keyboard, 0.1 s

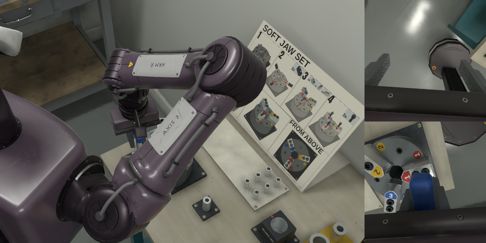R -105 931 691, 0 100 0, -94 0 -33, 19. L -380 759 1021, 0 100 0, 86 0 -51, 110. Base. Camera 1973, 1 78 63, 100 -1 0

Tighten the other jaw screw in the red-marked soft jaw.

R> r1 e12 x19
